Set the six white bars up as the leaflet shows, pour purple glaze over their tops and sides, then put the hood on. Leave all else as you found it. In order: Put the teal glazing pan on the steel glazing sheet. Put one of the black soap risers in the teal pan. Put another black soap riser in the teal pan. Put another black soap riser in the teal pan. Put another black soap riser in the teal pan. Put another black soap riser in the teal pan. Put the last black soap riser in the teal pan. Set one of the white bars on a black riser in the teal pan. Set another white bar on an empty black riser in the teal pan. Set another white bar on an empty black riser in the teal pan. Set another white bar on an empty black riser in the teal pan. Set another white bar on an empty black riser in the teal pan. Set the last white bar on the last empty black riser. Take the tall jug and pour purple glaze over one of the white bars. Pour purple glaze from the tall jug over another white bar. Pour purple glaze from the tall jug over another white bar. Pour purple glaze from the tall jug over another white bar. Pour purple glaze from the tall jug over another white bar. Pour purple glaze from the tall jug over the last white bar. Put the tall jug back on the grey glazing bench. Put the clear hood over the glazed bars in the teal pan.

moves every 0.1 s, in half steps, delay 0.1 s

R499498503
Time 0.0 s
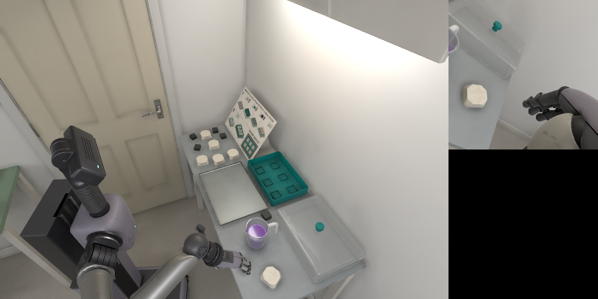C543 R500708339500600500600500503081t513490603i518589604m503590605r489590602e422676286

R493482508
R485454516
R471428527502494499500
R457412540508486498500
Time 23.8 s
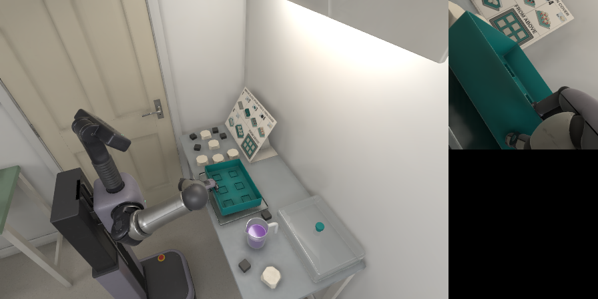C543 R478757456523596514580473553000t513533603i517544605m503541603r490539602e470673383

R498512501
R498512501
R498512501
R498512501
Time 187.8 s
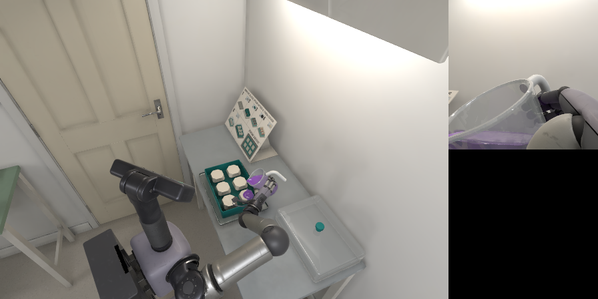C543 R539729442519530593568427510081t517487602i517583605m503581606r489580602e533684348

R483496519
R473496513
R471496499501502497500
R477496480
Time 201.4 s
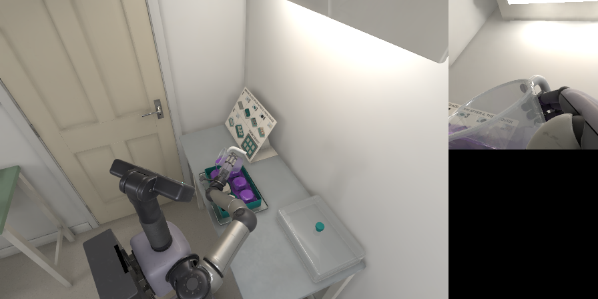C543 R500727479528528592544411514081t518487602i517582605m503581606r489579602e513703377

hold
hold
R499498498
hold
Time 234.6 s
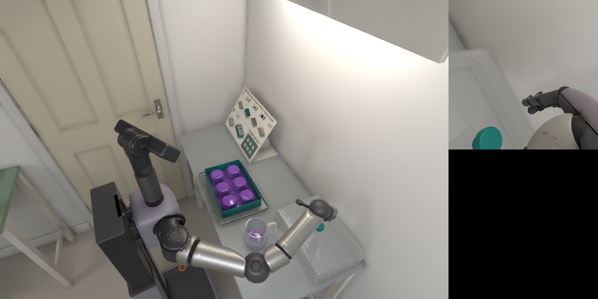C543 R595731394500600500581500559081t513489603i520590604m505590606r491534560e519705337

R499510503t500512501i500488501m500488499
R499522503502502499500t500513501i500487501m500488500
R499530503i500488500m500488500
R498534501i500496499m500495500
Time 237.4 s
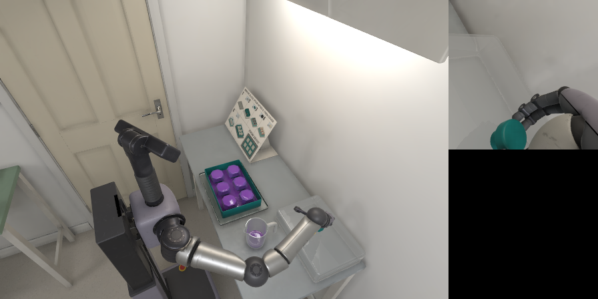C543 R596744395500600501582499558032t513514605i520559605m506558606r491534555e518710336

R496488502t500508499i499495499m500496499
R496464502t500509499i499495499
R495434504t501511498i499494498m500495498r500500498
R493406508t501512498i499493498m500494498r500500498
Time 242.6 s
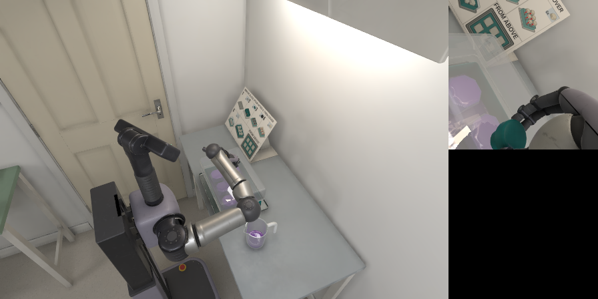C543 R502727465500600500583499556028t512516605i520557606m506557605r491536547e516696385

R497512499
R497512499
R499512498
R500512500
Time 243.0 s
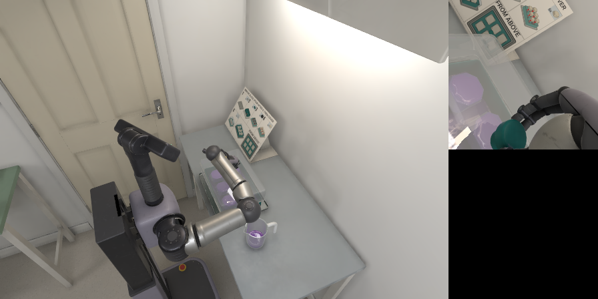C543 R502729465500600500583499556028t512516605i520557606m506557605r491536547e517697385

R498512501
R498514501
R497514499t503515497
R497512499
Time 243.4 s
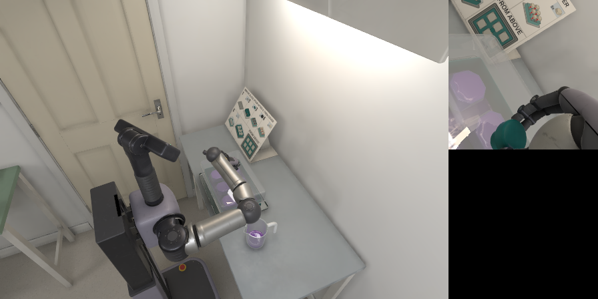C543 R502732465500600500583499556028t512516605i520557606m506557605r491536547e517698384

R497512499e503514496
R498512501
R498512501
R498512501
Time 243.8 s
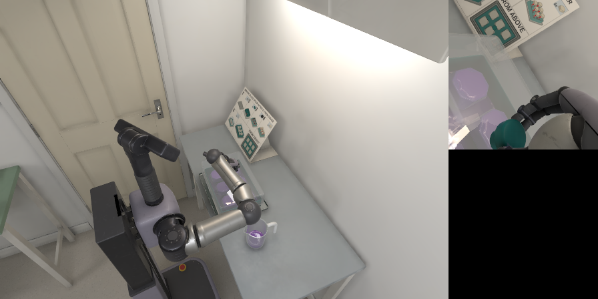C543 R502734465500600500583500556028t514516605i520557606m506557605r491536547e517700384

R497512499
R497512499
R497512499
R497512499
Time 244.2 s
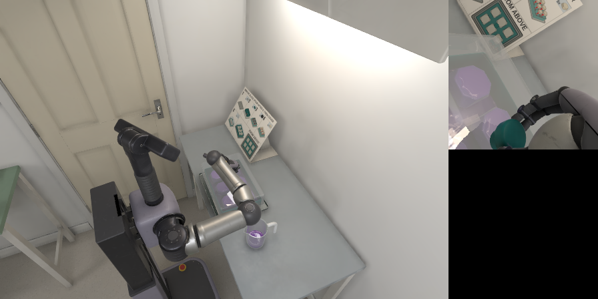C543 R502737465500600500583499556028t514516605i520557606m506557605r491536547e517701384

R498512501
R498512501
R498512501
R497514499t500515497
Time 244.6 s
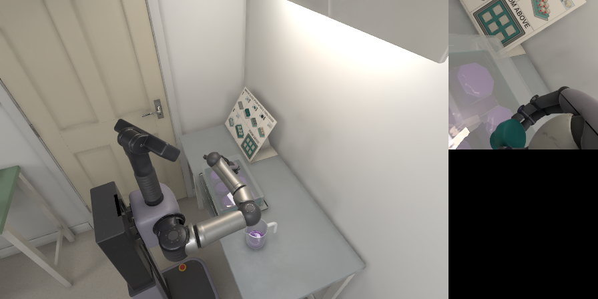C543 R502739465500600500583499556028t514516605i520557606m506557605r491536547e517702384

R497514499
R499514498
R499512498
R500512500
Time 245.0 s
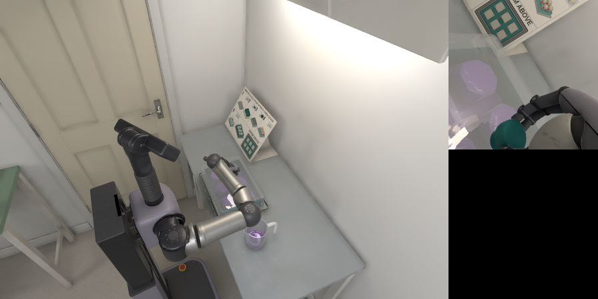C543 R502742465500600500583500556028t513516605i520557606m506557605r491536547e517703384

R498508501
hold
R498498501
hold
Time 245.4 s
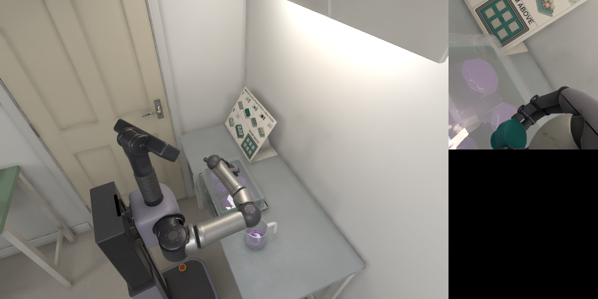C543 R502743465501600501583499556028t512516605i520557606m506557605r491536547e517703384

hold
hold
hold
hold
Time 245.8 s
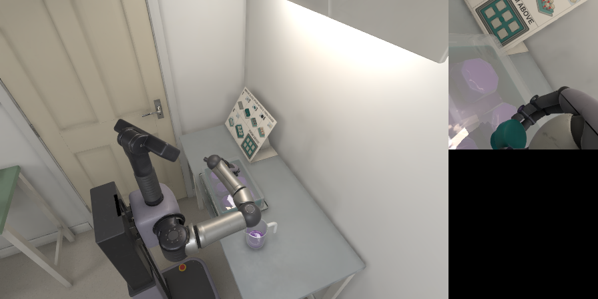C543 R502743465500600500583499556028t512516605i520557606m506557605r491536547e517703384

Rt501509499i499495499m500497499
R498498501t500501500i500499500m500499500
R498496501t500499500i500501500m500501500
Rt500498500i500503500m500503500
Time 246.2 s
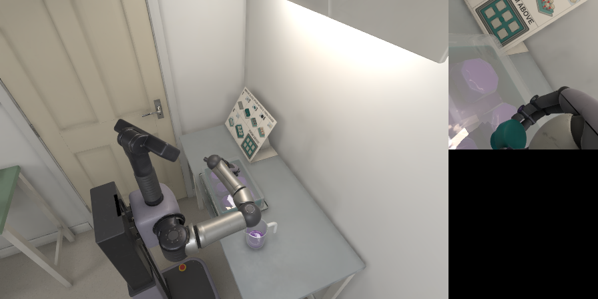C543 R502743465500600500583499556029t512516605i520557606m506558605r491536547e517703384

R497494499t500497500i500504500m500504500
R497492499t500494500i500509500m500509500r500499502
R495476498t500491500i500512500m500512500r500499504
R487456495t500494500r500498505
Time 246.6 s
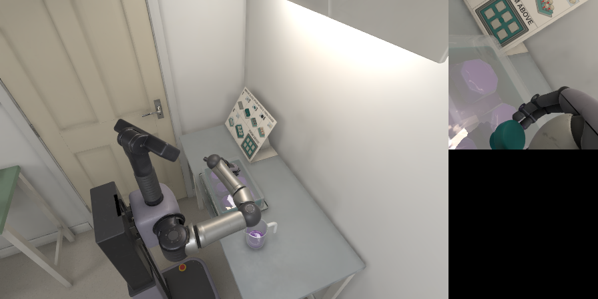C543 R502742465500600500583499556038t512512605i520562606m506562606r491536547e517703384

R465434488r500499505
R441420479r500499504
R420424472r500500503e485424511
R407436467t500501500m499500500e477398508
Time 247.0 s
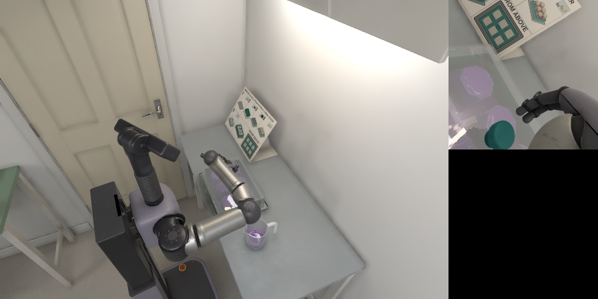C543 R499735464500600501583499556053t512506605i520572606m506572606r491534553e517697385

R414452468r500500501e473402508
R426466471
R453480480
hold
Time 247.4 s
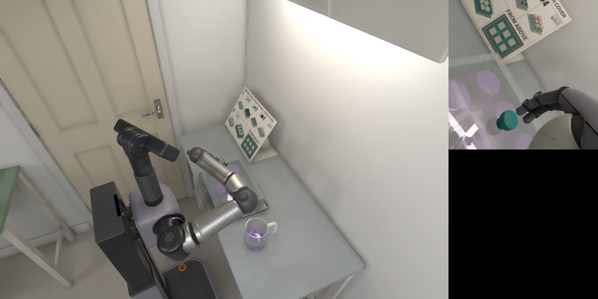C543 R484724458501600501583499556052t512507605i520572606m505572606r491534555e513683386

hold
hold
hold
hold
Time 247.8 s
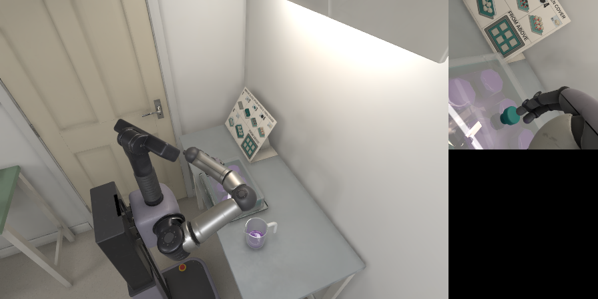C543 R481723457500600500583499556052t512507605i520572606m505572606r491534555e512681387

hold
hold
hold
hold
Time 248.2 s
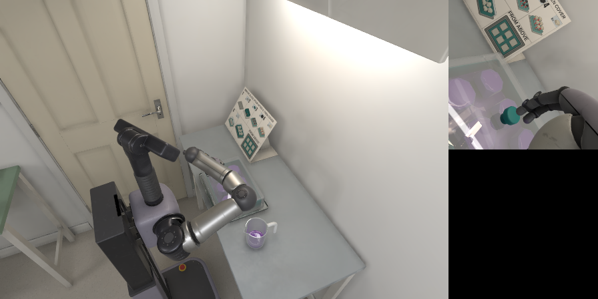C543 R481723457500600500583499556052t512507605i520572606m505572606r491534555e512681387

hold
hold
hold
hold
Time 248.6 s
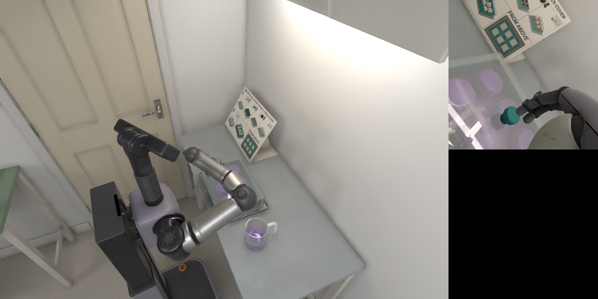C543 R481723457500600500583499556052t512507605i520572606m505572606r491534555e512681387

hold
hold
hold
hold
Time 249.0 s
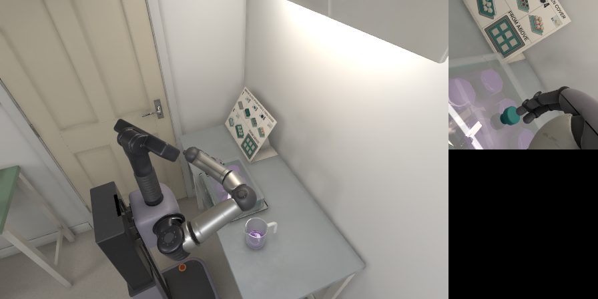C543 R481723457500600500583499556052t512507605i520572606m505572606r491534555e512681387

done
